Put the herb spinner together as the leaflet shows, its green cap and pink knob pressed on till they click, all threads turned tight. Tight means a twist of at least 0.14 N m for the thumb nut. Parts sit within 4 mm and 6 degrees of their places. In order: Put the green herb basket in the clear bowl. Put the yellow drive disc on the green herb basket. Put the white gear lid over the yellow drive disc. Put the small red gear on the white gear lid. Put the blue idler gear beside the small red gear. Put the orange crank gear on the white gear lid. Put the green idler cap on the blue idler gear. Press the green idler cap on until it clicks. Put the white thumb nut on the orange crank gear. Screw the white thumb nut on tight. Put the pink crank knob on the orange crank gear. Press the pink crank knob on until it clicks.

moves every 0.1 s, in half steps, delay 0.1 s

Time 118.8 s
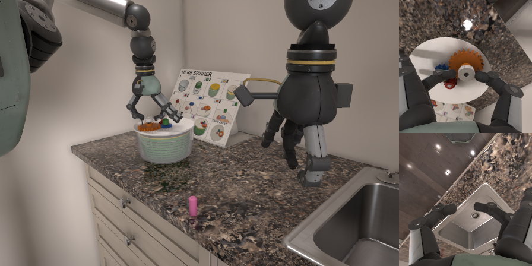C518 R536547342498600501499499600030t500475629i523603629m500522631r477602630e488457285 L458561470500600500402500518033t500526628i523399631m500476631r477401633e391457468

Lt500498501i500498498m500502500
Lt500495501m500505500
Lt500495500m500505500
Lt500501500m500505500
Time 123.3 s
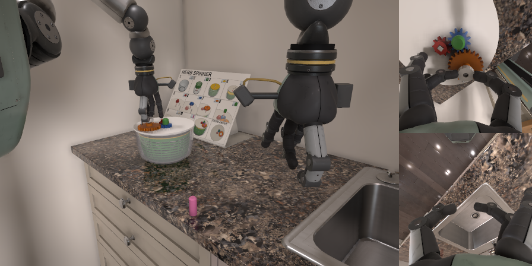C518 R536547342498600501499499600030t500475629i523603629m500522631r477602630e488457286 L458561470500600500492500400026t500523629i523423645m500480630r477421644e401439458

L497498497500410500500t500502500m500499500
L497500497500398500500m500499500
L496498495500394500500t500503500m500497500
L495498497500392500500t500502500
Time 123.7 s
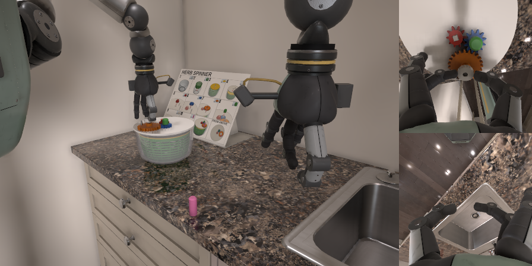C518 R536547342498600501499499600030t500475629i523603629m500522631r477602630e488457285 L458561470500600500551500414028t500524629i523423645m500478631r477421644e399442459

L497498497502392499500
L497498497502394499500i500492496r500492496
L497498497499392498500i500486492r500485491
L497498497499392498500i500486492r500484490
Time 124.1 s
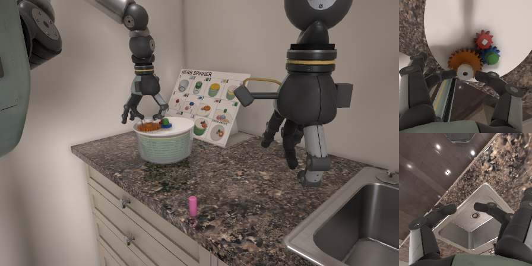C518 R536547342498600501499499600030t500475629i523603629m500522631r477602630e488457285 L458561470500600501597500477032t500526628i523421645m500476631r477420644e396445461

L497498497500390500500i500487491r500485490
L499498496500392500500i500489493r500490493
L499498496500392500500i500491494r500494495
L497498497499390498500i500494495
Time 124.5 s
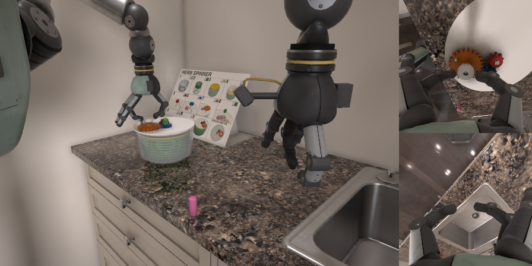C518 R536547342498600501499499600030t500475629i523603629m500522631r477602630e488457285 L458561470500600500584500555033t500526628i523404634m500476631r477400631e394448463

L499498498500392497500i500497497r500498498
L499498498500394500500i500497498r500496496
L499498498500392500500r500496496
L500498497500390500500i500497497
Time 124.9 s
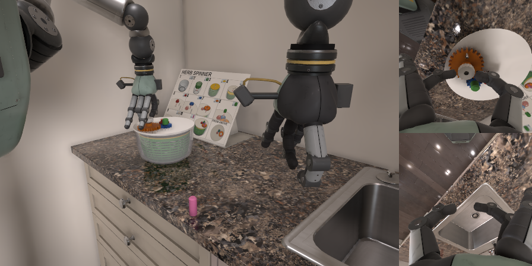C518 R536547342498600501499499600030t500475629i523603629m500522631r477602630e488457285 L458561470500600500517500598033t500526629i523400632m500476631r477401632e393452465

L499498498500390500500
L499498498499394498500
L497498497499394498500
L499498498500396500500
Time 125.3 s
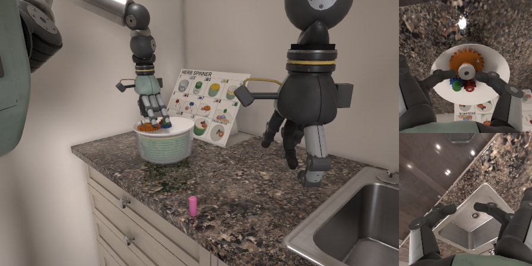C518 R536547342498600501499499600030t500475629i523603629m500522631r477602630e488457285 L459561470500600500440500580033t500526629i523397629m500476631r477401632e392455467

L497500500500416500500
L499502498502438499500
L497502497502466499500
L497500497
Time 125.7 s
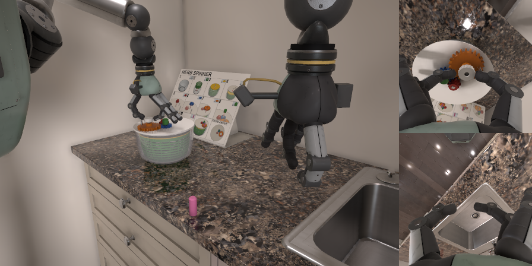C518 R536547342498600501499499600030t500475629i523603629m500522631r477602630e488457285 L459561470500600500404500528033t500526629i523397629m500476631r477401632e391457468

hold
hold
Lt500496500m500503500r500496497
Lt500495500m500505500
Lt500500501m500505500
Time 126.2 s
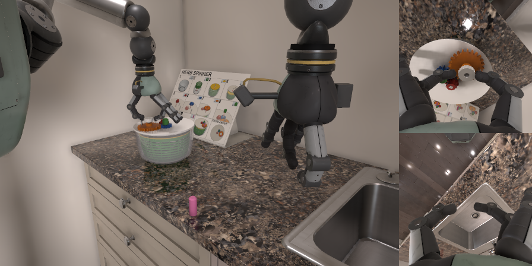C518 R536547342498600501499499600030t500475629i523603629m500522631r477602630e488457285 L459562470500600501403500524032t500526629i523397629m500476631r477400632e391457468

Lt500501500m500501500
Lt500499499i500502502m500502499r500501501
Lt500496498i500506505m500505497r500505504
Lt500495498m500507497r500506505
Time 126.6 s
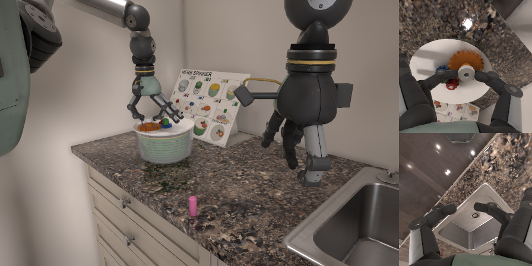C518 R536547342498600501499499600030t500475629i523603629m500522631r477602630e488457285 L459562470500600501403500524028t500525629i523398630m500480630r477398630e391457468

Li500506505m500506497r500506505
Lt500494498i500506505m500507497r500506505
Li500507505r500506505
L499496498500512500500i500507505r500507505
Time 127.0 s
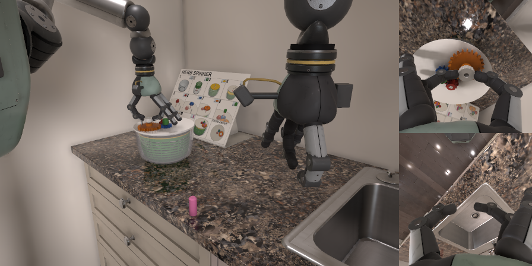C518 R536547342498600501499499600030t500475629i523603629m500522631r477602630e488457285 L459562470500600501403500524026t500524628i523406636m500481630r477405636e391457468

L499496498500532500500i500507504
L499498498500560500500i500507504
L497498497500588500500i500506504r500502501
L497496497500606500500i500506503r500503501
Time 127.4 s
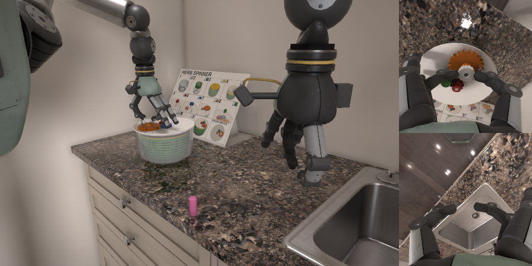C518 R536547342498600501499499600030t500475629i523603629m500522631r477602630e488457285 L458562470500600500416500554025t500524629i523414641m500481630r477411640e391457467

L497498497500610500500
L497498497500610500500i500502501r500504502
L497498497500610500500i500503501r500506503
L497498497500610500500
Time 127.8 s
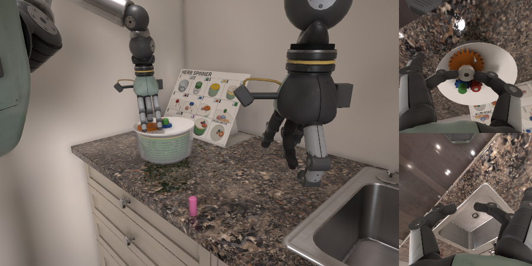C518 R536547342498600501499499600030t500475629i523603629m500522631r477602630e488457285 L458562470500600500482500598025t500524628i523419644m500481630r477415642e392453466

L499496498500610500500r500505502
L499496498501612502500r500504502
L499498498503612500500
L496498498502612499500
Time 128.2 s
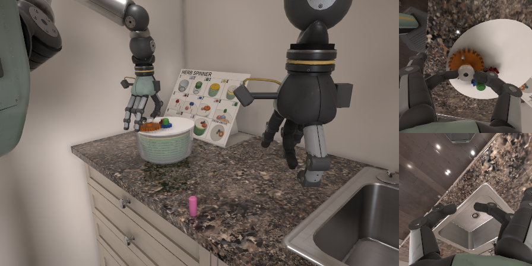C518 R536547342498600501499499600030t500475629i523603629m500522631r477602630e488457285 L458562470500600500560500580025t500523628i523422645m500480630r477421645e394450464

L497498500500610500500
L497498500500610500500
L497496500500610500500
L496496498500612500500
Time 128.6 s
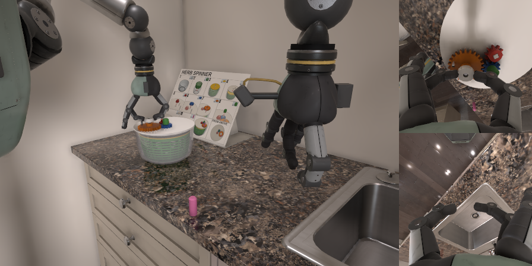C518 R536547342498600501499499600030t500475629i523603629m500522631r477602630e488457285 L458562470500600500600500510025t500523628i523422645m500480630r477422645e396447462

L497498497500610500500
L499498498503608500500e511492498
L499496498502608499500
L499496498500610500500
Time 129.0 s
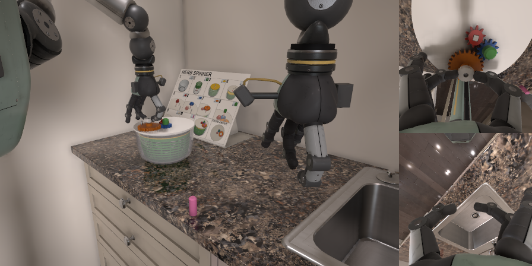C518 R536547342498600501499499600030t500475629i523603629m500522631r477602630e488457285 L458562470500600500575500434025t500523628i523422645m500480630r477422645e398444461

L499498498501612502500
L499498498500600500500
L500496497500582500500
L499496498502556499500
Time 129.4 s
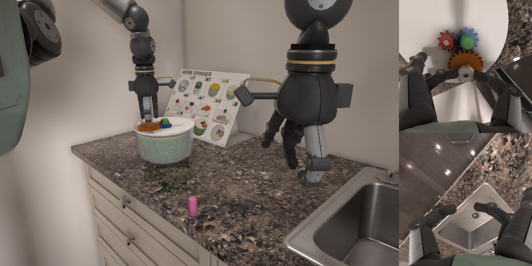C518 R536547342498600501499499600030t500475629i523603629m500522631r477602630e488457285 L458562470500600499507499400025t500523628i523422645m500480630r477422645e400441459

L497498497502526499500
L497498497500506500500
hold
hold
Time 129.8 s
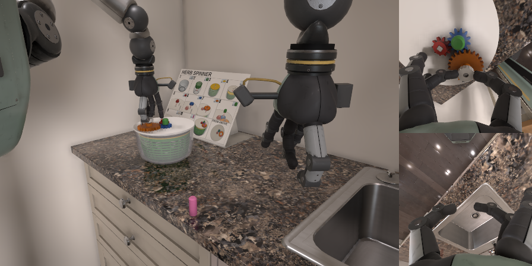C518 R536547342498600501499499600030t500475629i523603629m500522631r477602630e488457285 L458562470500600500489500401025t500523628i523422645m500480630r477422645e401439458

L499494498t500498499m500504498
L499490498500494500500t500500501m500501500
L497492497500466500500t500501500m500499500
L496494498500434500500
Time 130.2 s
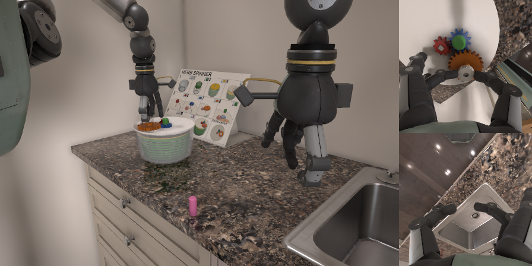C518 R536547342498600501499499600030t500475629i523603629m500522631r477602630e488457285 L458561470500600500494500400027t500524629i523422645m500480631r477422645e401439458

L496498498500408500500t500501499m500499499
L496498498500390500500t500502500i500498499m500498500r500498499
L497498497502384499500t500502500i500488493m500496500r500487493
L497498497500384500500i500487493r500486492
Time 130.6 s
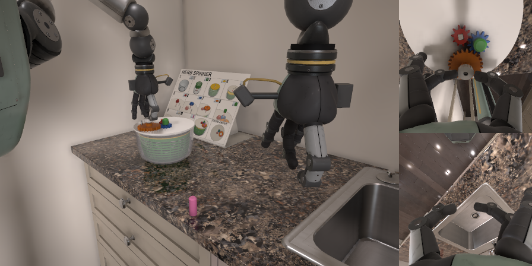C518 R536547342498600501499499600030t500475629i523603629m500522631r477602630e488457285 L458561470500600500562500421029t500525628i523421644m500478630r477421645e398442459

L496498495500384500500i500484490r500486492
L497498497500382500500i500487491r500488491
L497498497500384500500i500491493r500490492
L497498497500384500500i500494495r500496496
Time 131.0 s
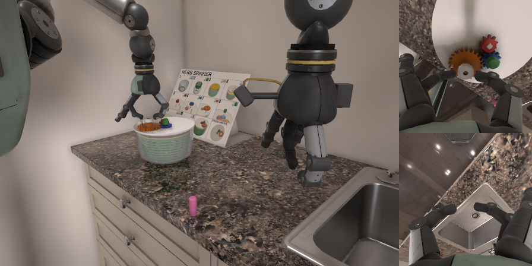C518 R536547342498600501499499600030t500475629i523603629m500522631r477602630e488457285 L458561470500600500600500497033t500526628i523403633m500476630r477403634e396445462

L497498497502384499500i500496497r500498498
L497498497502382499500
L499498496499382498500r500496497
L499498496499384498500
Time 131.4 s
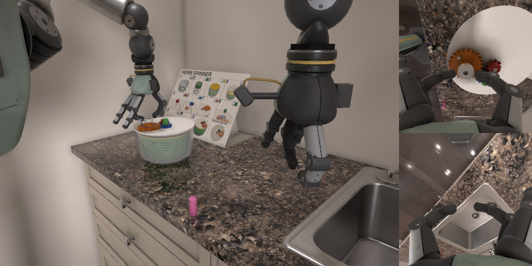C518 R536547342498600501499499600030t500475629i523603629m500522631r477602630e488457285 L458561470500600500567500575033t500526628i523398629m500475630r477405636e394449464

L499498498500384500500r500495496
L499498498500382500500r500496496
L500498497500384500500r500496496
L499498498500382500500
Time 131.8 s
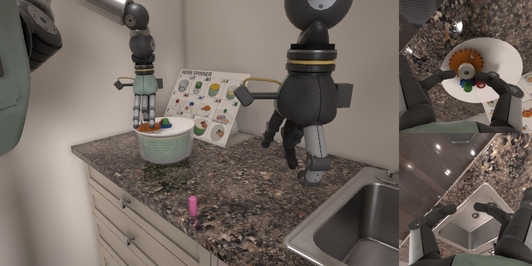C518 R536547342498600501499499600030t500475629i523603629m500522631r477602630e488457285 L458561470500600500485500599033t500526628i523398629m500475630r477401632e392453465

L499498498500384500500r500497498
L499498498499386498500
L499500498499412498500r500496496
L499502498500436500500r500498498
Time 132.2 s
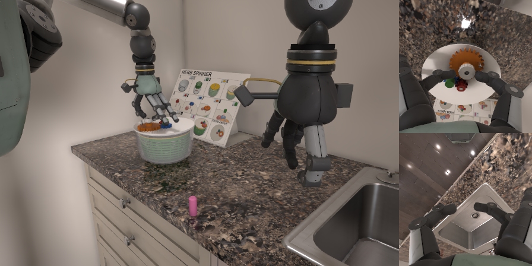C518 R536547342498600501499499600030t500475629i523603629m500522631r477602630e488457285 L459561470500600500417500555033t500526628i523398629m500475630r477399631e391456467

L497502497500466500500
hold
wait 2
Lt500497500m500503500
Lt500495500m500504500
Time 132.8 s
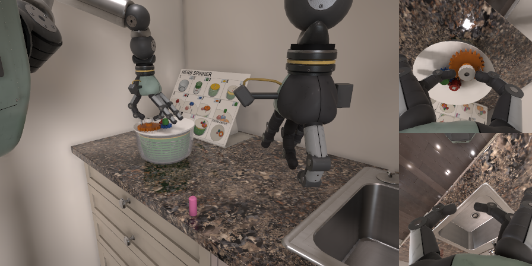C518 R536547342498600501499499600030t500475629i523603629m500522631r477602630e488457285 L459561470500600500407500536033t500526628i523398629m500475630r477398629e391457468

Lm500504500
L499498498t500501500m500504500
Lt500501500m500501500
Lt500499499i500502502m500503499r500503502
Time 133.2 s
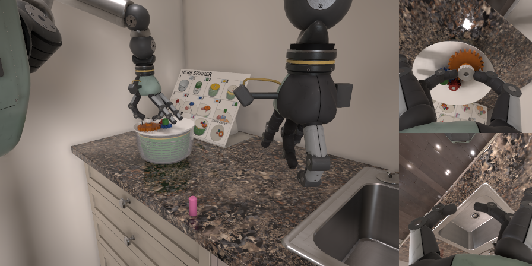C518 R536547342498600501499499600030t500475629i523603629m500522631r477602630e488457285 L458561470500600500407500536027t500524629i523398629m500480630r477398629e391457468

Lt500496498i500506505m500506497r500506505
Lt500495498r500506505
Lt500494498i500506505m500507497r500506505
Li500506505m500506498r500506505
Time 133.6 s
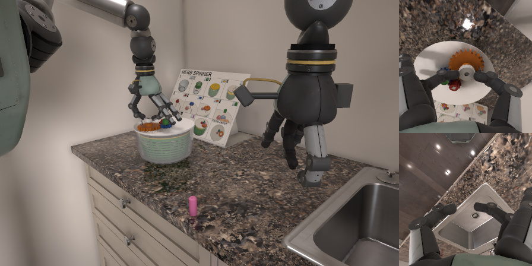C518 R536547342498600501499499600030t500475629i523603629m500522631r477602630e488457285 L459561470500600500407500536024t500524628i523403634m500482629r477403634e391457468

L497498497500512500500i500506505r500507505
L497498497500532500500t500494498i500506504r500507504
L497498497502562499500r500507504
L497498497502592499500i500503502r500507504
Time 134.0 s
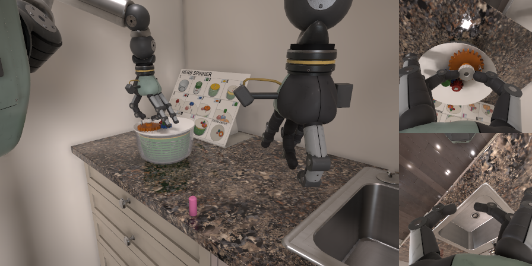C518 R536547342498600501499499600030t500475629i523603629m500522631r477602630e488457285 L458561470500600500414500552024t500523628i523410639m500482629r477412640e391457468

L497500497501608502500i500504503r500507504
L497500497501614502500
L497500497500614500500i500501501m500507497r500504502
L497500497500616500500i500498499r500503501
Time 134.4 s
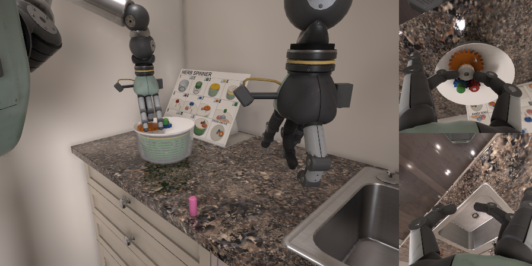C518 R536547342498600501499499600030t500475629i523603629m500522631r477602630e488457285 L458561470500600500477500597024t500523629i523413642m500482630r477419644e392454466

L496498498501616502500
L499500498501614502500r500502501
L499500498500612500500
L499498498500614500500
